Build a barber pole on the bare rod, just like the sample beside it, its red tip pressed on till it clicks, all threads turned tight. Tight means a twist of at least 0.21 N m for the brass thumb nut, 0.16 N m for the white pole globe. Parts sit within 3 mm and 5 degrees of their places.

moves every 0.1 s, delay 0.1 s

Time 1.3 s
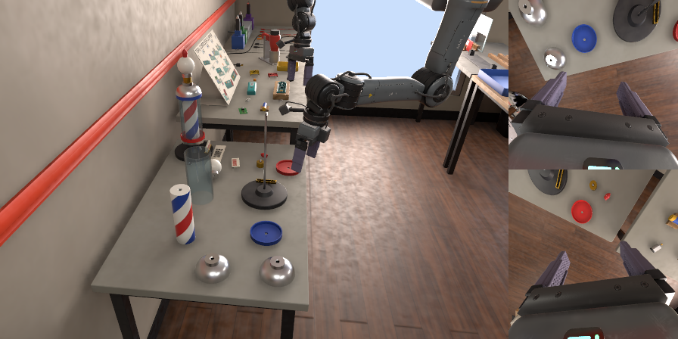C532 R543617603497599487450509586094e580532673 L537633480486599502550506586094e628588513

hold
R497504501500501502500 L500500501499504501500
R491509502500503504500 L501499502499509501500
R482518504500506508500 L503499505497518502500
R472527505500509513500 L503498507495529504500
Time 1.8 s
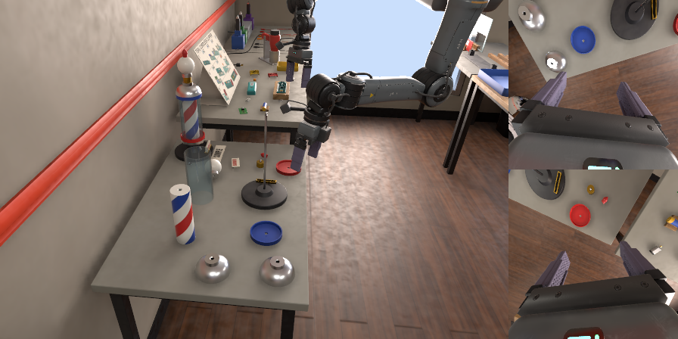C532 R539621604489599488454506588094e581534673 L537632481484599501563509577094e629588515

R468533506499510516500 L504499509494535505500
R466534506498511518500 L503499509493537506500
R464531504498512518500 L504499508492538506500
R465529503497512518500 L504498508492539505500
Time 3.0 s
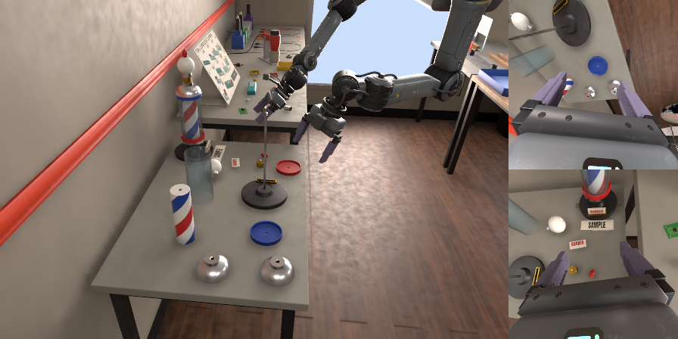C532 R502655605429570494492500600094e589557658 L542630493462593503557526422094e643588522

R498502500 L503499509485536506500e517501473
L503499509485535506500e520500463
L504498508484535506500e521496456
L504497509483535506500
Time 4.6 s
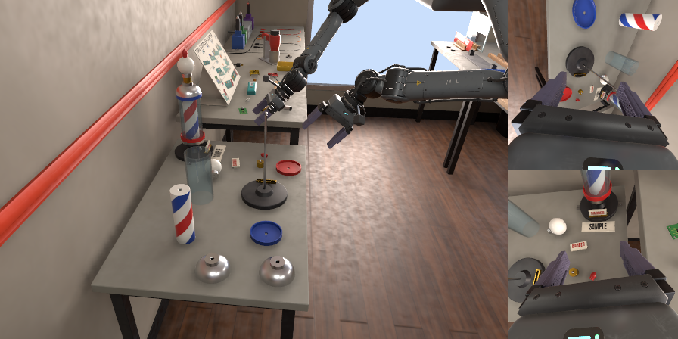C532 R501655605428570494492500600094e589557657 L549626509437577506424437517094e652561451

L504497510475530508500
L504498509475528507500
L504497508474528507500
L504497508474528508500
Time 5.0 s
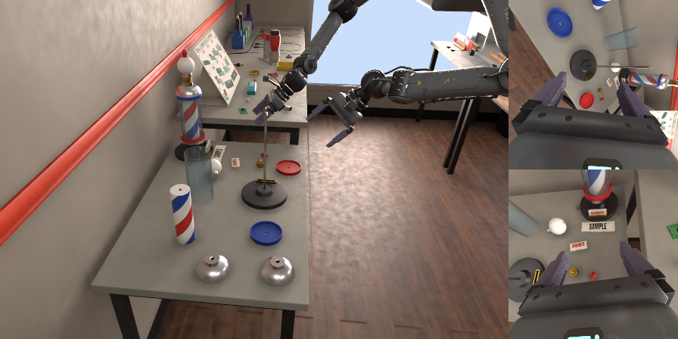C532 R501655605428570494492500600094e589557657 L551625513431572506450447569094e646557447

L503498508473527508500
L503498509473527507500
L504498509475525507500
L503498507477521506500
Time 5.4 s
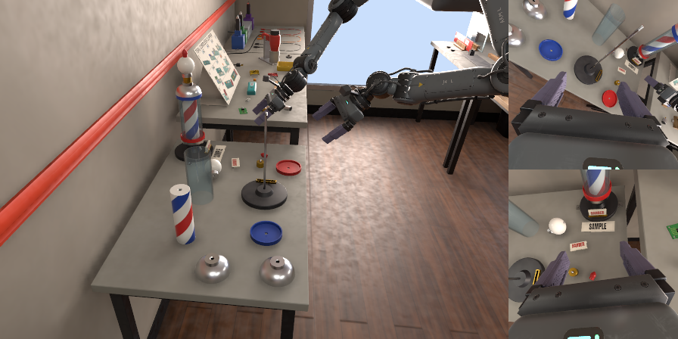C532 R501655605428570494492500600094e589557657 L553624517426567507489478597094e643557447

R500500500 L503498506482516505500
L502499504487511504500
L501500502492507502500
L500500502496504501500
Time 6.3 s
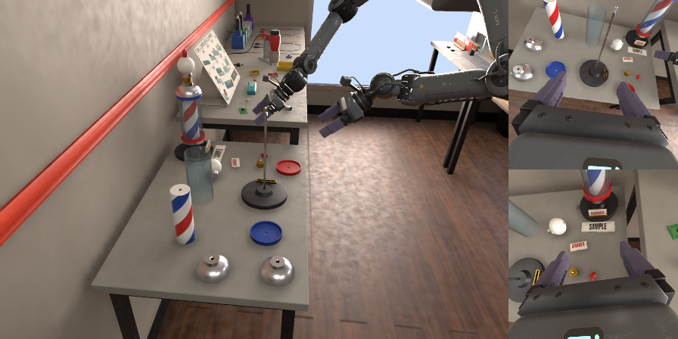C532 R501655605428570494492500600094e588557656 L553623519424564507510500600094e642559447

B523523500
B531531500
B535535500
B532533500
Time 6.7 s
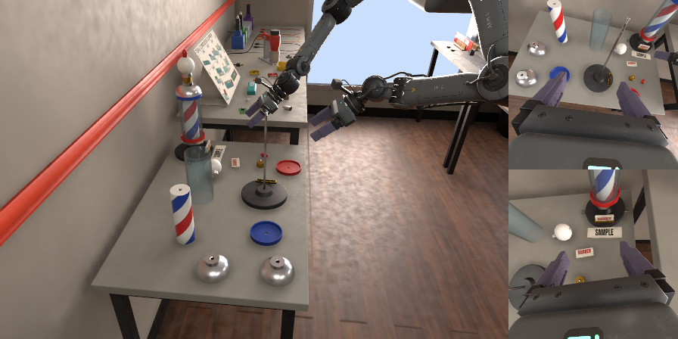C532 R489655595428570494492500600094e575557645 L542623509424564507510500600094e628559436

B525525500
B514513500
hold
hold
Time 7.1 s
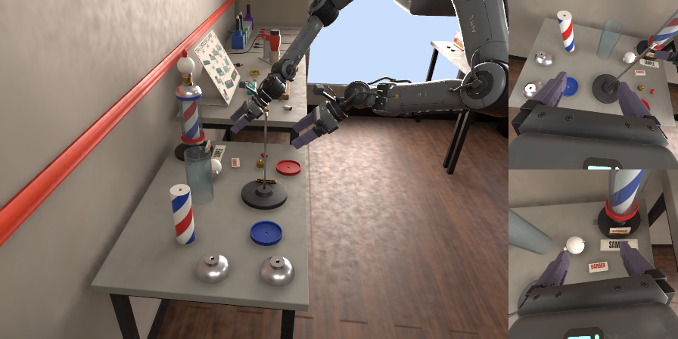C532 R478655586428569494492500600094e567557638 L531623500424564507510500600094e620559429

hold
hold
hold
hold
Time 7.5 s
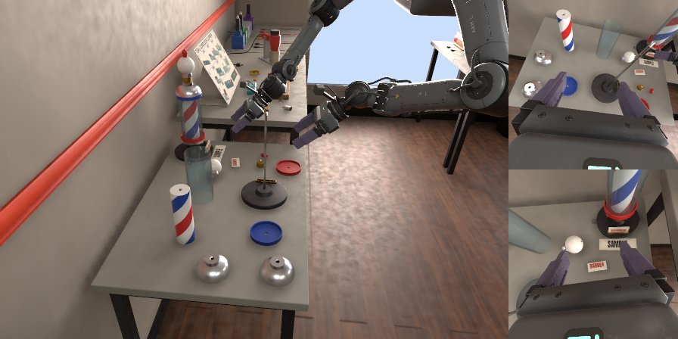C532 R480655587428570494492500600094e567557639 L532623501424564507510500600094e621559430

hold
R500504500e500504500 L500504500e500504500
R500511500e500511500 L500511500e500511500
R501518500e500518500 L500518500e500518500
R500523500e500522498 L500523500e500521501
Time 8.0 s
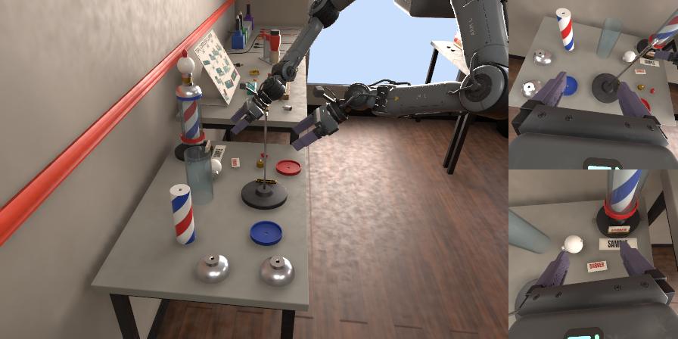C532 R479659587428570494492500600094e567562639 L532627501424564507510500600094e621563430

R500526500e501524495 L500526500e500522502
R500523500e501522497 L500523500e500521501
R500520500e500520500 L500519500e500520500
R500519500e499519501 L500519500e500520500
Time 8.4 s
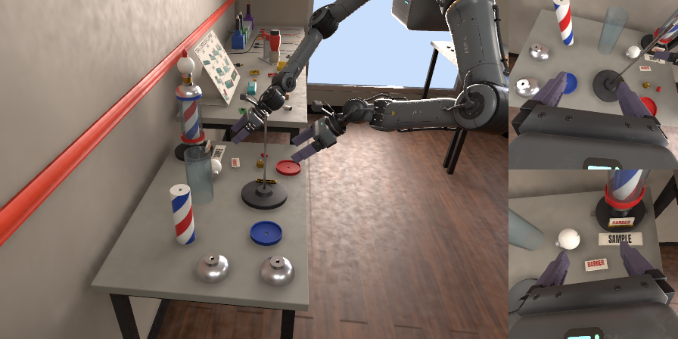C532 R480669587428570494492500600094e567572637 L532637501424564507510500600094e621573430

R500519500e500519501 L500520500e500520500
R500518501e500519501 L501519500e500519500
R500519501e500519501 L500518500e500519500
R500519500e500519501 L500518500e500519499
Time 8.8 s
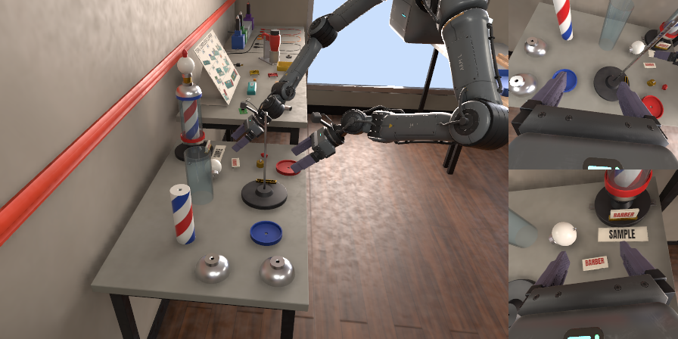C532 R479678587428570494492500600094e567580638 L532646501424564507510500600094e621582430

R500515500e499517504 L500515500e500518498
R500507500e499511505 L500508500e500512498
hold
hold
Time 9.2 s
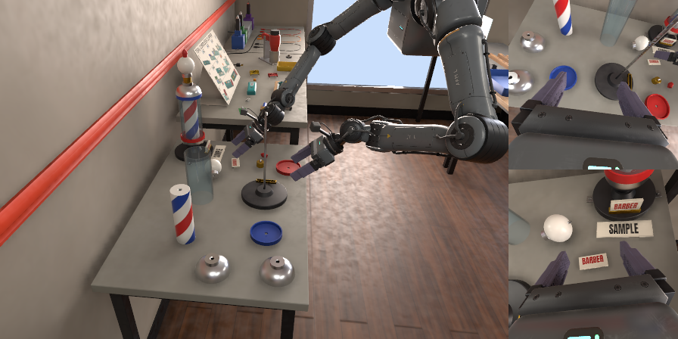C532 R480683587428570494492500600094e567585639 L532651501424564507510500600094e621587430

hold
hold
R500501500
R500502500
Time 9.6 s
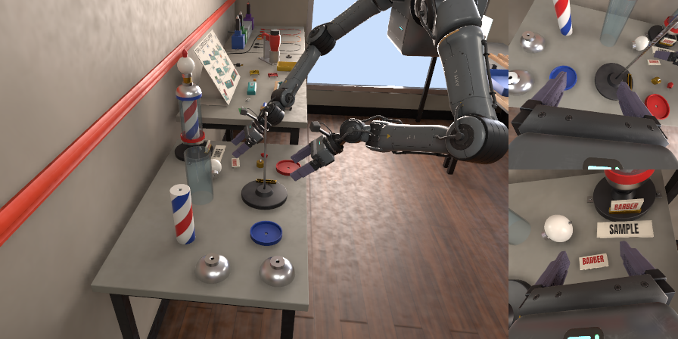C532 R479683587428570494492500600094e567585639 L532651501424564507510500600094e621587430

R500504500
R500506500
R500508499
R500508500
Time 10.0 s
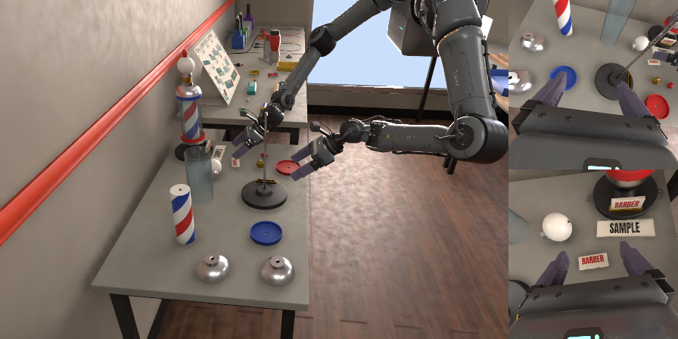C532 R479685587428570494492500600094e567587637 L532651501424564507510500600094e621587430

R500507500
R500505500
R500504500
hold
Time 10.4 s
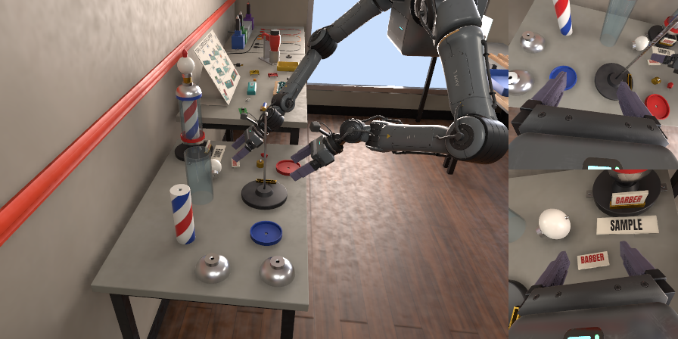C532 R479688587428570494492500600094e568588635 L532651501424564507510500600094e621587430

hold
hold
R500503498
R500506496
R501509495
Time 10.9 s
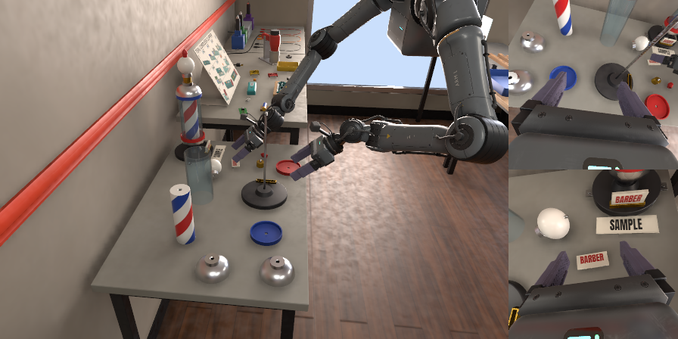C532 R479689587428570494492500600094e568589633 L532651501424564507510500600094e621587430

R500512496
R499513498500501500500
R499512499
R499509500
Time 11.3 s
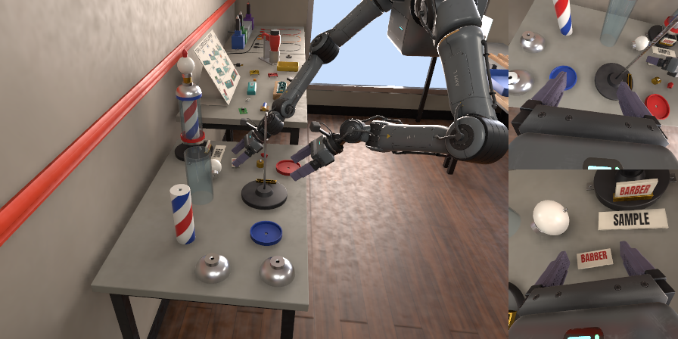C532 R479694585428570494492500600094e570592626 L532651501424564507510500600094e621587430

R499505500
hold
hold
R501500500500500500460
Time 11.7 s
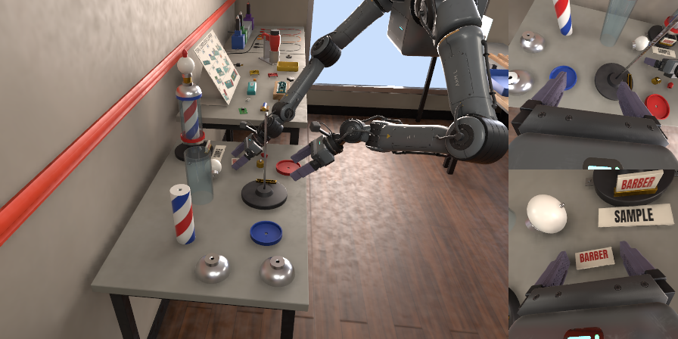C532 R479696585428570495493500600094e570592623 L532651501424564507510500600094e621587430

R500500500500500500460
R500500500500500500460
hold
hold
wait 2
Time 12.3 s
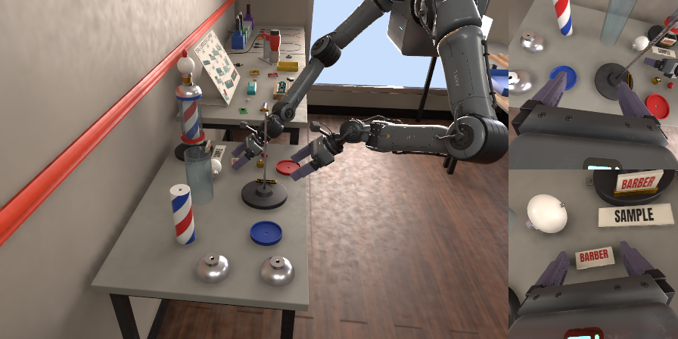C532 R479696585428570495493500600094e570592624 L532651501424564507510500600094e621587430

hold
R500501501500500500460
R500501501500500500460
R500501500500500500490
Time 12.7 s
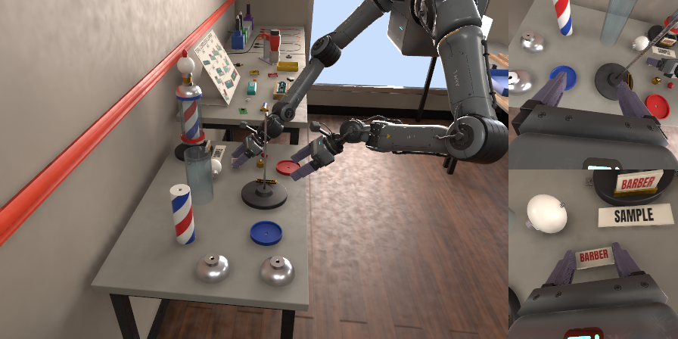C532 R479696585428569495493500600069e570592624 L532651501424564507510500600094e621587430

R500501500500500500490
R501501500500500500490
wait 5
R501497500 L500497506503500500460
R501492500500499500500 L500493515506499500460
R500483501499496500500 L499488528512499500460
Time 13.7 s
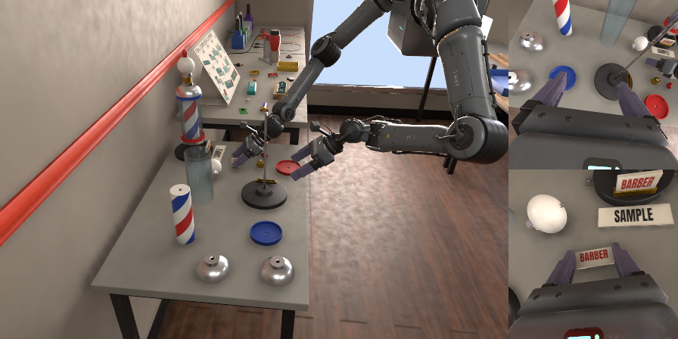C532 R479695585428569494492500600069e570592626 L532650503424564509509497600094e621588431

R502474502498492499500 L499484540517499500500
R506466504497487499500 L499481545519498500500
R510461504496483498500 L500480547520498500460
R514459505496480498500 L500479548521499499461
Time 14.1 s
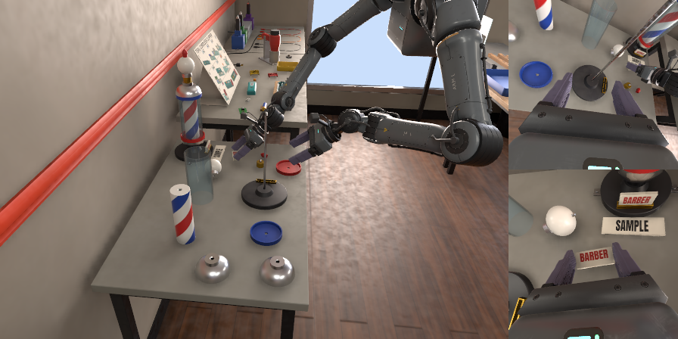C532 R481683586431570482478503597069e567582646 L531643520423560523506472596060e621594437

R515459504495478499500 L499479547521500498500
R516459505494478500500 L500480546520500497500
R519458506494477501500 L500480546520500496500
R522459507494477501500 L500480546520500496500
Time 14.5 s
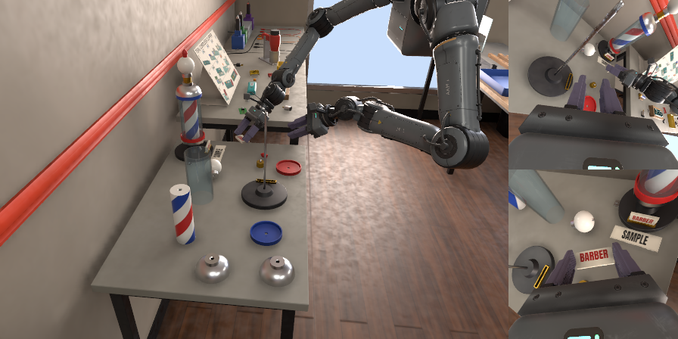C532 R488665588441568456448510585069e569567665 L531634541425552540504443582028e619601445

R523459507493478502500 L500479546520501495500
R524461506492479503500e511472526 L501479545519501494500
R525464505492480503500e512476522 L500480543518501494500
R526465505492480504500 L500483539516501495500
